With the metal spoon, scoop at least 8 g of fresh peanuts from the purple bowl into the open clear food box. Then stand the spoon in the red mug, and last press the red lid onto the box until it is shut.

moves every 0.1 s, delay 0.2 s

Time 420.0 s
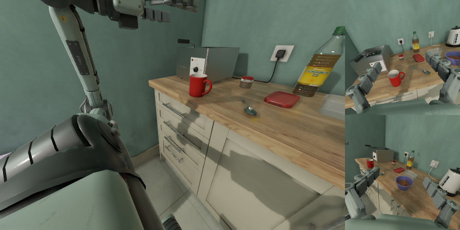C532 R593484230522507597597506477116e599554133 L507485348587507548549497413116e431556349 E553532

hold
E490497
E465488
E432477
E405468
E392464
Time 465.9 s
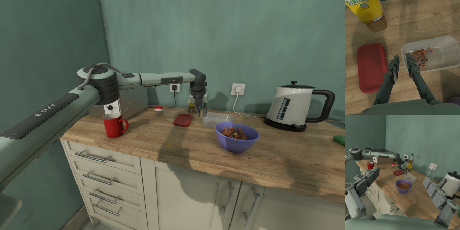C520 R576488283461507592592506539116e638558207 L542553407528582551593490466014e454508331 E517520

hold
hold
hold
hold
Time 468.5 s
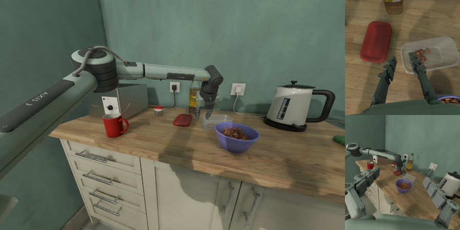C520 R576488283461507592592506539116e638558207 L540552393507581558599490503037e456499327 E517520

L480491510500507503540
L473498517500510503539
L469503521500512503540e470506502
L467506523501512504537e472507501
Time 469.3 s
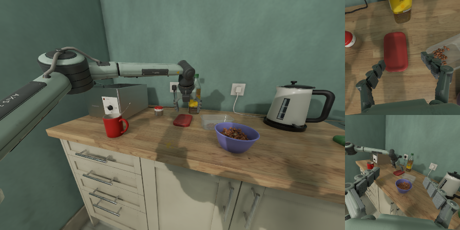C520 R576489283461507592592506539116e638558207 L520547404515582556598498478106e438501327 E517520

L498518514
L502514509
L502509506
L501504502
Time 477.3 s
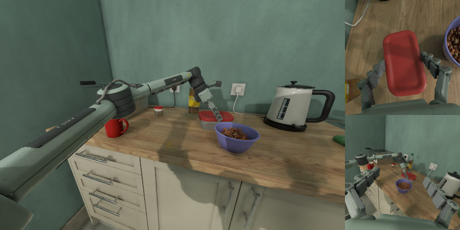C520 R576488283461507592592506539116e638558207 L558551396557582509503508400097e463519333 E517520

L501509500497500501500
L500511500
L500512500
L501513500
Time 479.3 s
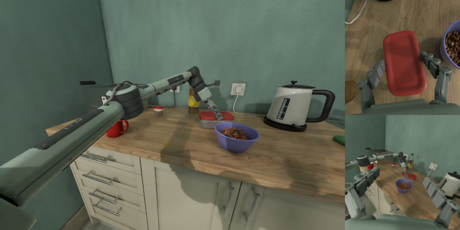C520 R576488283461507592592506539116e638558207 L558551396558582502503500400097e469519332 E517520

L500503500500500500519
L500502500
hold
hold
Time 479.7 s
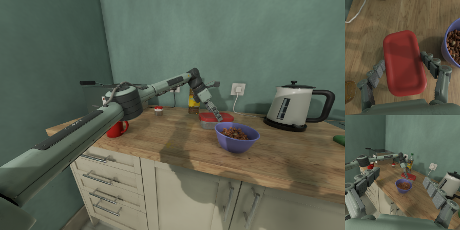C520 R576488283461507592592506539116e638558207 L558553396558582502503500400097e468520332 E517520

hold
hold
L500499500
L498496500
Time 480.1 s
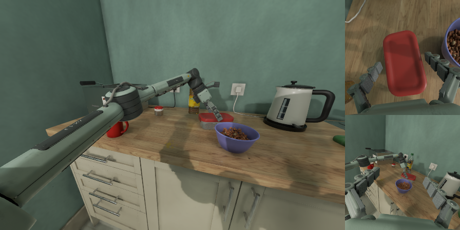C520 R576488283461507592592506539116e638558207 L558553396558582502503500400116e468520333 E517520

L496492500500500499500
L492484500500500497500
L489477499500500496500
L488469499500500495500
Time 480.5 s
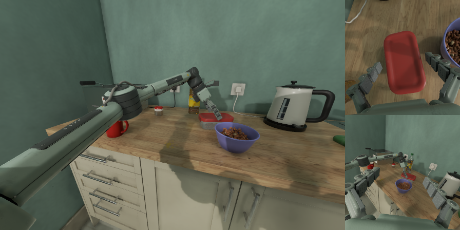C520 R576488283461507592592506539116e638558207 L557551396558581502503500400116e467520333 E517520

L491464499500500494500
L495463500500500493500
L498467500500501493500
L499475500500500494500
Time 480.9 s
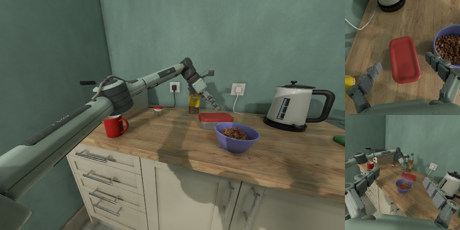C520 R576488283461507592592506539116e638558207 L553538396564577503504500400116e460516333 E517520

L500484500500500496500
L500493501
hold
hold
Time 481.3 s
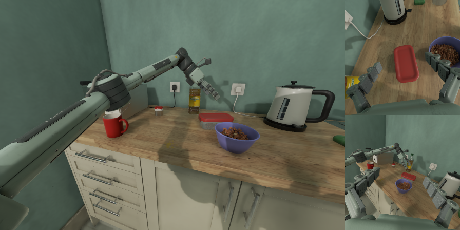C520 R576488283461507592592506539116e638558207 L552526396571571502503500400116e459513332 E517520

hold
hold
hold
hold
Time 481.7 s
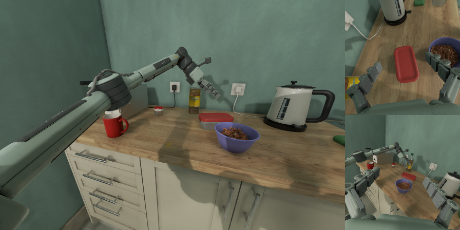C520 R576488283461507592592506539116e638558207 L552526396571571502503500400116e460512332 E517520

hold
hold
hold
hold
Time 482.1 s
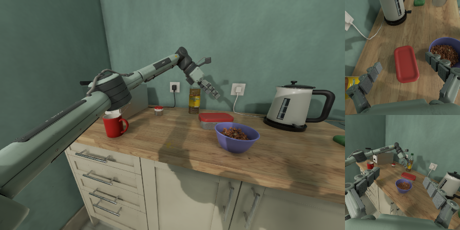C520 R576488283461507592592506539116e638558207 L552526396571571502503500400116e460512332 E517520

hold
hold
hold
hold
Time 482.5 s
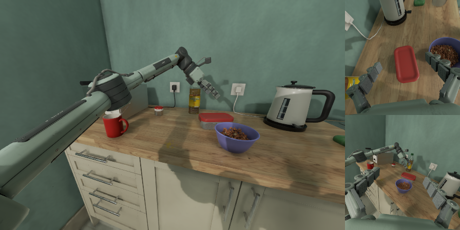C520 R576488283461507592592506539116e638558207 L552526396571571502503500400116e460512332 E517520

done
